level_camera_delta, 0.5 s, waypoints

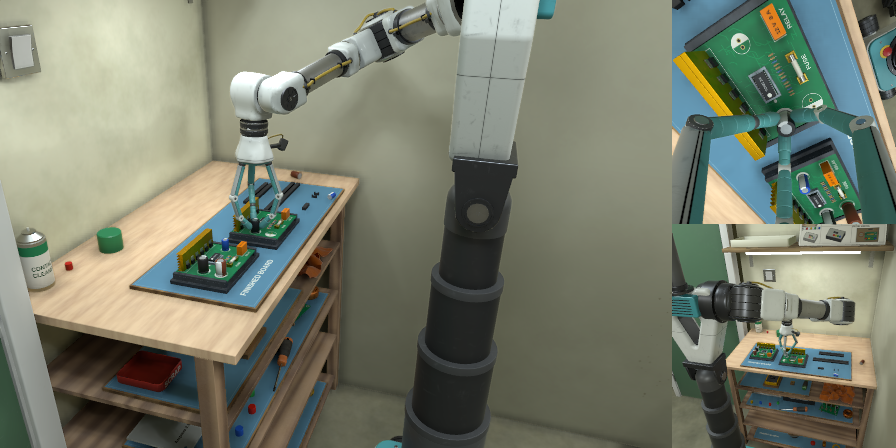R -169 516 1105, -2 100 -5, 28 -5 -96, 15, tips 0 -11 197, 13 7 199, -13 8 199. Base. Camera 567, 1 42 91, 100 -3 0

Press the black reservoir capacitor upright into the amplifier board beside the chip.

R501493500500500499505t500497500i502501500m498501500 B500500500
